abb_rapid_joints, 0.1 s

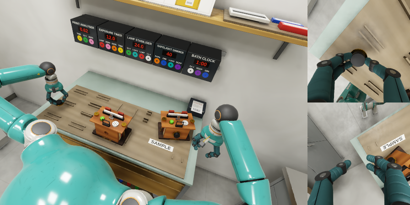R joints 140 98 -85 107 116 -107 -32, 429 -347 227, 0 0 -100, 28 96 0, 36, tips 0 -27 146, 12 26 147, -12 26 147. L joints 104 129 -83 115 -73 83 -27, 333 524 78, -1 1 -100, 81 -58 -1, 27, tips 0 22 145, 12 -23 146, -12 -22 146. Torso joints 379. Base. Camera -36 -280 823, 67 30 -68, 51 -85 13
T_ROB_R: MoveAbsJ [140.4,98.0,-85.3,106.6,115.6,-106.5,-32.3], vmax, fine, tool0;
T_ROB_R: g_MoveTo 36.1;
T_ROB_R: Set_thumb [0.0,-27.1,145.8];
T_ROB_R: Set_index [11.5,26.3,146.9];
T_ROB_R: Set_middle [-11.5,25.8,146.7];
T_ROB_L: MoveAbsJ [104.0,129.4,-82.9,114.6,-72.8,82.8,-27.0], vmax, fine, tool0;
T_ROB_L: g_MoveTo 26.8;
T_ROB_L: Set_thumb [0.0,21.5,144.7];
T_ROB_L: Set_index [11.5,-23.0,146.2];
T_ROB_L: Set_middle [-11.5,-21.8,146.1];
Set_torso [379.0];
Set_base [0.0,0.0,0.0];

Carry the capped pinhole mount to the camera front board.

T_ROB_R: MoveAbsJ [140.2,98.0,-85.4,106.6,115.6,-106.4,-32.3], vmax, fine, tool0;
T_ROB_R: g_MoveTo 36.3;
T_ROB_R: Set_thumb [0.0,-27.0,145.8];
T_ROB_R: Set_index [11.5,26.7,147.0];
T_ROB_R: Set_middle [-11.5,25.6,146.7];
T_ROB_L: MoveAbsJ [109.4,125.6,-79.2,117.3,-71.6,89.6,-28.3], vmax, fine, tool0;
T_ROB_L: g_MoveTo 11.8;
T_ROB_L: Set_thumb [0.0,0.0,135.6];
T_ROB_L: Set_index [11.5,-3.0,139.7];
T_ROB_L: Set_middle [-11.5,-3.7,139.6];
Set_base [0.0,0.1,0.0];
